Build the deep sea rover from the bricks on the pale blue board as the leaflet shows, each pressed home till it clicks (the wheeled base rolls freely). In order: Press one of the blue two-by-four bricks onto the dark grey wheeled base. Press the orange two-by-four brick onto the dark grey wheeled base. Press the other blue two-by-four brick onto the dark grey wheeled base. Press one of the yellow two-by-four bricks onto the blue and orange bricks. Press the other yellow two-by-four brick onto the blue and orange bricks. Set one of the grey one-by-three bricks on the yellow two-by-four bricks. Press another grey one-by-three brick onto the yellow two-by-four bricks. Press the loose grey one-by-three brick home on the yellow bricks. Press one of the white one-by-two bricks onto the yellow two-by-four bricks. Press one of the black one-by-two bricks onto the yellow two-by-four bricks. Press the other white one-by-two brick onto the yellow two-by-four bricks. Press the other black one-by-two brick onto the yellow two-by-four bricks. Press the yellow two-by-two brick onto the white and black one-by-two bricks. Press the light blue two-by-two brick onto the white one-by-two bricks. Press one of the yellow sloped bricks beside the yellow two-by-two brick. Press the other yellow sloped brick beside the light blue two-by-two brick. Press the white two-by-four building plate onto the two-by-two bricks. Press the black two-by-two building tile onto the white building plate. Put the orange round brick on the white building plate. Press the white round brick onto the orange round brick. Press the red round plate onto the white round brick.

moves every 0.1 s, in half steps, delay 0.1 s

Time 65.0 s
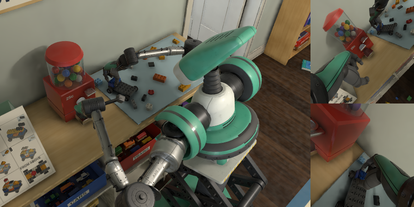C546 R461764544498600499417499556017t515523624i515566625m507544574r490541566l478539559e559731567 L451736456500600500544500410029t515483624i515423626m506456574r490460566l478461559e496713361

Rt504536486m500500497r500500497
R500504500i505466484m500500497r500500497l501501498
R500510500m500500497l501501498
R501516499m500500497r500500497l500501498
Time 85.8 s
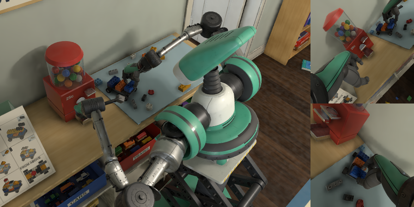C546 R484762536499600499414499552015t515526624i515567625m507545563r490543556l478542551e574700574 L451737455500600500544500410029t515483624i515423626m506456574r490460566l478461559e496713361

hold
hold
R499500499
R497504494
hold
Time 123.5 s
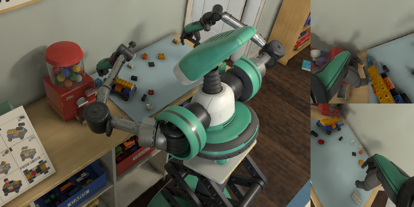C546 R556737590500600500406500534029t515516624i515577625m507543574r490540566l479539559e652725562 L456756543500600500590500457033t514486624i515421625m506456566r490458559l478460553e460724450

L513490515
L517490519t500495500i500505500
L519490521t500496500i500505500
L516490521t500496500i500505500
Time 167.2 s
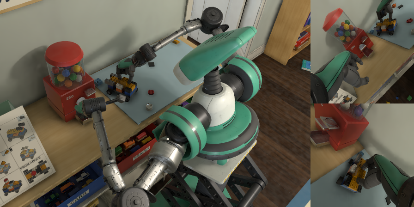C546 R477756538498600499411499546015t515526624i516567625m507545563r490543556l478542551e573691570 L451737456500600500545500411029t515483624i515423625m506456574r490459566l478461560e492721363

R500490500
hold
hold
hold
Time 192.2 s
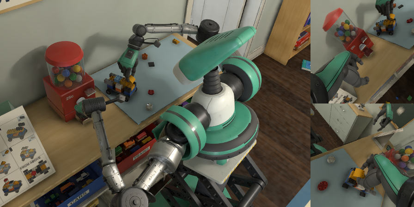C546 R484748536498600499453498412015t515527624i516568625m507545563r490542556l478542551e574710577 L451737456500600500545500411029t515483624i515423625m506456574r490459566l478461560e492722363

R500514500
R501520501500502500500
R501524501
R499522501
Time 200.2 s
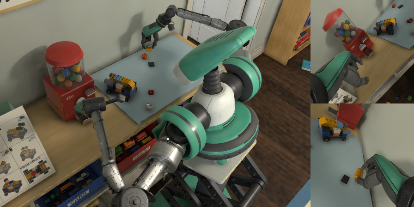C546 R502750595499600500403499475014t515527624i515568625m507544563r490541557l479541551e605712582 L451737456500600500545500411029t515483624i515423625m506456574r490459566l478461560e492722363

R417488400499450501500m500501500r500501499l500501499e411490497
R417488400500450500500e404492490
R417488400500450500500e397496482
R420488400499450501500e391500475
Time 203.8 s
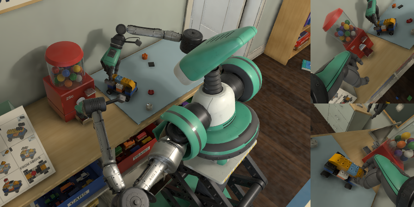C546 R463756546498600499456498410015t515527624i515568625m507545563r490542556l478541551e554716565 L452737456500600500545500411029t515483624i515423625m506456574r490459566l478461560e492722363

R500500500t500509498i502490498e500490500
R500498500t501500500i500499500r500499500
R501496501t500499500i500501500
R501496501t500499500i500502500
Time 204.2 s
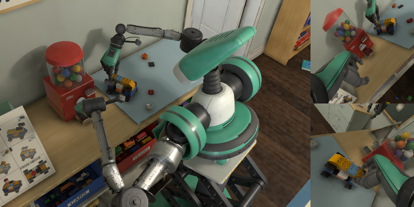C546 R463756546498600499456498410017t515525624i515569625m507545563r490542556l478541551e554715565 L451737456500600500545500411029t515483624i515423625m506456574r490459566l478461560e492722363

R501484501t500498500i500502500
R500464500t500498500i500502500
R500450500t500495500i500504500m500500501r500500501l500500501
R501448499t500494500i500505500m500499505r500499504l501498503
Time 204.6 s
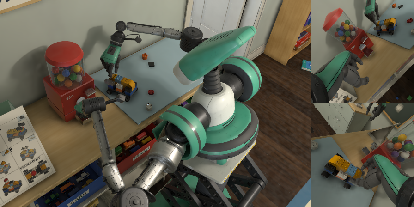C546 R463751547498600499456498410020t515524624i515572625m507545563r490542556l478541550e554714564 L451737456500600500545500411029t515483624i515423625m506456574r490459566l478461560e492722363

R501462499m500500506l500499504
R501482499t500497500m500500506r500499507l501497504
R500496500m500500505l500499505
Rt500499500m500499505r500500504
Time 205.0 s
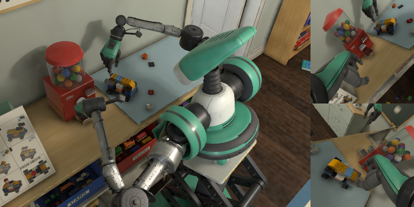C546 R464745546498600499456498410027t515518624i514576625m507545570r490540563l479539556e553711563 L451737456500600500545500411029t515483624i515423625m506456574r490459566l478461560e492722363

Rr500500502l500501503
Rt500498500i500502500
Rt500493501i500509501
Rt500482502i500519501
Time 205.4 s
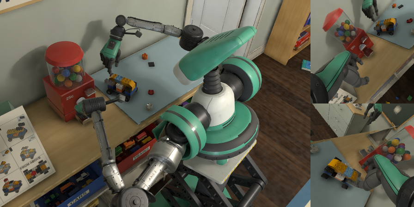C546 R464745547498600499456498410029t515517624i515577626m507544574r490540565l478539559e553711563 L451737456500600500545500411029t515483624i515423625m506456574r490459566l478461560e492722363

Rt500476500i500524499r500500501
Rt501478497i501520497l501500501
hold
hold
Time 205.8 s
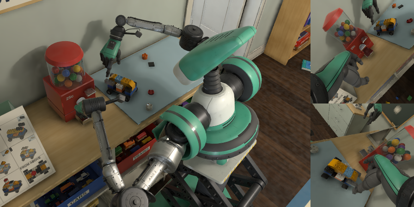C546 R464745547498600499456498410067t515492624i515604624m507544574r490540566l479539559e553711563 L451737456500600500545500411029t515483624i515423625m506456574r490459566l478461560e492722363

hold
hold
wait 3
R518502508500508500500t500510501i500496501
R540504520500518500500t500515502i500490502
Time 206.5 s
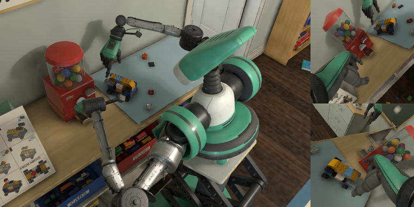C546 R464745547498600499456498410072t515488623i515606624m507544574r490540566l479539560e553711563 L451737456500600500545500411029t515483624i515423625m506456574r490459566l478461560e492722363

R570506539501530499500t500516498i500489501e596498564
R592508551500540500500t500513492i500487497e624492568
R609510558500548500500t500512485i500488492
R619512559500552500500t500510485i500487484
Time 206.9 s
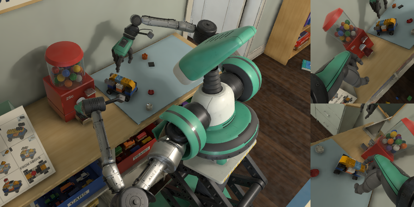C546 R478746555498600500436498423044t516508619i515590624m507544574r490540566l479539560e571710575 L451737456500600500545500411029t515483624i515423625m506456574r490459566l478461560e492722363

R622512562500552500500t500505491i501489485
R623512564499552499500t499501497i500496495e654504512
R623512564499552499500t501505498i500500503m500500499r500500499l500500499e649502494
R620512564500554497500t500501499i500500499m500500501r500499500l500499500
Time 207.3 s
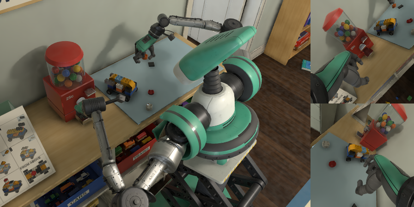C546 R503749568498600500413498451031t515515608i516578610m507544574r490540566l479539560e602711582 L451737456500600500545500411029t515483624i515423625m506456574r490459566l478461560e492722363

R620510564501554499500t500502500i500498498m499500500r500500499
R620512564499552499500t500505499i501493495m500500498r500500498l500500498
R621510565499552499500t500500499i500499498m500499500r500500501l500501500
R621512565500552497500t501503499i501497498r500500501
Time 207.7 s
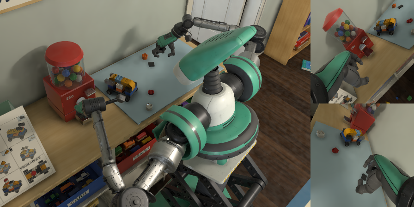C546 R527751582497600500401497487024t516520607i516574608m506544573r490540565l479539558e631715577 L451737456500600500545500411029t515483624i515423625m506456574r490459566l478461560e492722363

R621512565501554499500t501498500i500502500m500500502l500500501
R621512565501554499500t500498500
R621510565501552499500t500498500e576524429
R617512564499552499500e563526429
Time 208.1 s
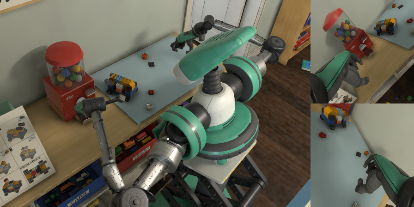C546 R552754596498600501403497525026t516518606i516575607m506543575r490540566l479539559e652720563 L451737456500600500545500411029t515483624i515423625m506456574r490459566l478461560e492722363

R612524561499550499500e551524434
R601542554500544500500
R576562542501532499500
R551580527501522499500
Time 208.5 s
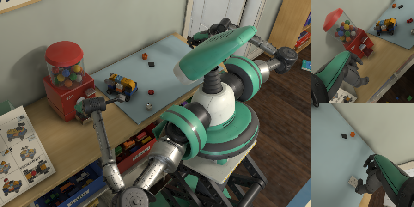C546 R574760608497600501417497555027t516518606i516575608m506544575r490540566l479539559e663724549 L451737456500600500545500411029t515483624i515423625m506456574r490459566l478461560e492721363

R525574513501512499500
R510556505
R501528501
R500510500
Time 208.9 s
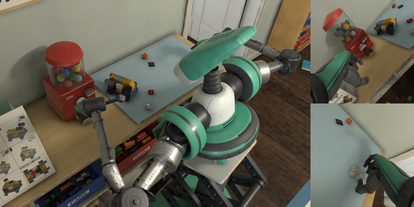C546 R579774610498600501421498561027t516518606i516575608m506544575r490540566l479539559e666724545 L451737456500600500545500411029t515483624i515423625m506456574r490459566l478461560e492721363

hold
hold
R499512499
R497526500t500502500i500499500e499508501
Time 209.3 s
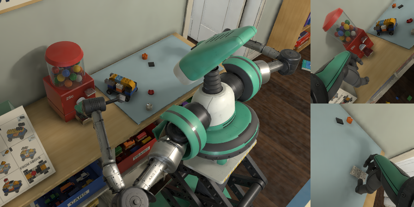C546 R579775611498600502421498561027t516518606i516575608m506544575r490540566l479539559e666724545 L451737456500600500545500411029t515483624i515423625m506456574r490459566l478461560e492721363

R499534501i500498500m500500499e497504506
R500530500t500501500e497506503
R500514500500500500500t500504500i500495500e500494503
Re500504500
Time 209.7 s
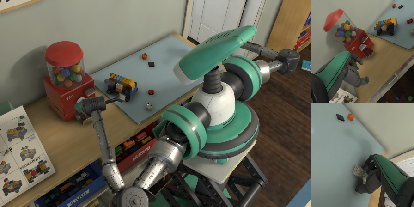C546 R578780611498600502421497561024t516520606i517573607m506544574r490540566l479539559e666724545 L451737456500600500545500411029t515483624i515423625m506456574r490459566l478461560e492721363

hold
Rt501502500i501496501m500500501
hold
Rt501503501i500496501
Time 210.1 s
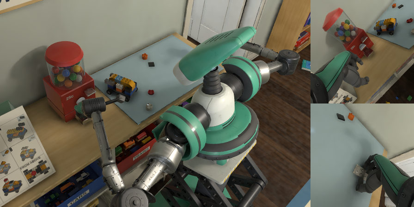C546 R578780611498600502421498561019t516523606i517569607m506544574r490540566l479539559e666725545 L451737456500600500545500411029t515483624i515423625m506456574r490459566l478461560e492722363

Rt501504501i500496501
Rt500501500i500499500
Rt501504499i501496499m500500498r500500498l500500499
Rt501507498i501493498m500500497r500500497l501500497
Rt501508498i501492497m500500497
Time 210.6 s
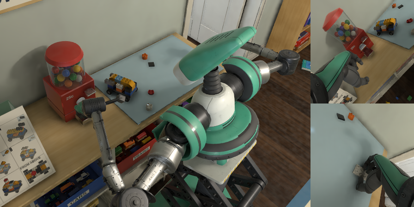C546 R578780611498600502421498561016t517524606i518567607m506544573r490540564l479539558e666725545 L451737456500600500545500411029t515483624i515423625m506456574r490459566l478461560e492722363

R501504499t500509498i501491497m500500497r500500497l501501497
R500488500m500500497r500500497l501500498
R499464499t501509497m500500497l500500498
R489430494500496500500i502490497m500500497r500500497l500500498
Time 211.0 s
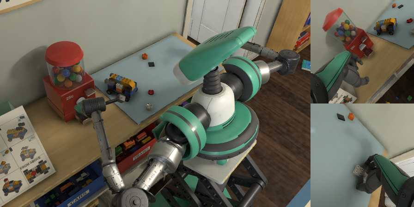C546 R578779610499600501421498561016t517525607i517567607m506544570r490540561l479540555e666725545 L451737456500600500545500411029t515483624i515423625m506456574r490459566l478461560e492722363

R473410482500486500500
R441420462500472500500m500500497r500501497l500501498
R412442445500458500500
R394466434500450500500m500500497l500501498
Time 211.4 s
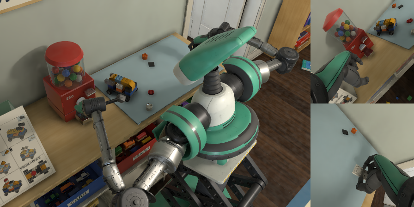C546 R568762603499600501411498546016t517525607i518567608m506544566r491541558l479540553e662723551 L451737456500600500545500411029t515483624i515423625m506456574r490459566l478461560e492722363

R389478431500446500500r499501498
R389486428499446501500
R389486428499446501500i501490495m500501498r499501499l500501499
R389488428499446501500
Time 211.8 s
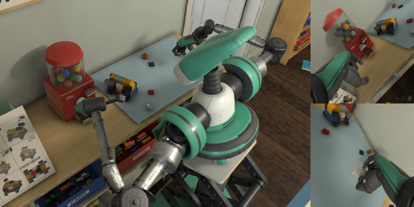C546 R548759590498600501401498515016t517525607i518567608m506544564r490541556l478541551e654720561 L451737456500600500545500411029t515483624i515423625m506456574r490459566l478461560e492722363

R387486429500446500500r500502499
R387486429500446500500e394472564
R387486427499446501500e384468554
R389486428499446501500
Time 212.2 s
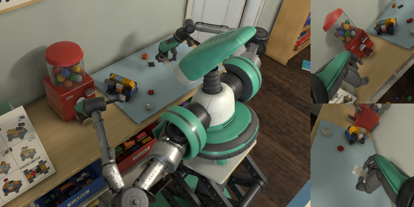C546 R525756575499600501403499476016t517525607i517567608m506545562r490543556l478542551e634716575 L451737456500600500545500411029t515483624i515423625m506456574r490459566l478461560e492722363

R389488428499446501500
R387488429500446500500
R386486428500446500500e355488507
R387486427499446501500e352488491
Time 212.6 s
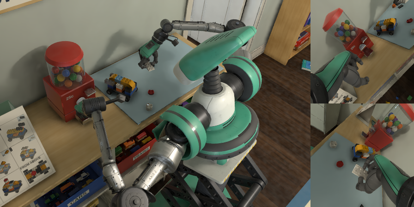C546 R502753560499600500419499442016t517525607i517567608m506545562r490543556l478542551e607712582 L451737456500600500545500411029t515483624i515423625m506456574r490459566l478461560e492722363

R389486428500446503500
R397488431500450503500
R411492441500456503500
R440504460499470501500
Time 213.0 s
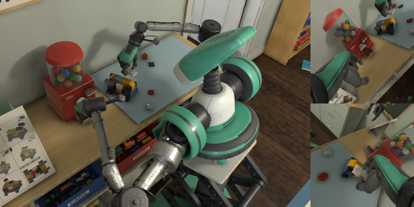C546 R480751546499600499445499416016t517525607i517567608m506545562r490543556l478542551e576711578 L451737456500600500545500411029t515483624i515423625m506456574r490459566l478461560e492722363

R468518480500484500500
R489516494e485502492
R499508499501500501500
R500500500t499509496
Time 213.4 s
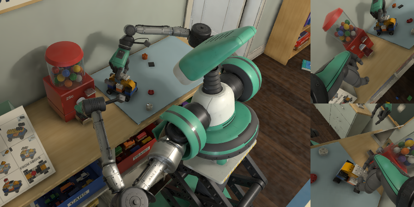C546 R474753541499600499454499411016t517525607i517567608m506545562r490543556l478542551e564713572 L451737456500600500545500411029t515483624i515423625m506456574r490459566l478461560e492722363

hold
hold
R501506499499496496500
R501512499497494494500
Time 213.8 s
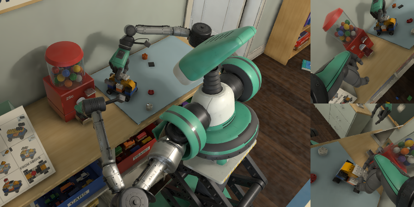C546 R474754541499600499455499411016t517525607i517567608m506545562r490543556l478542551e564713572 L451737456500600500545500411029t515483624i515423625m506456574r490459566l478461560e492722363

R499512499499494496500
R497508500500498497500
R499504499
R499504499
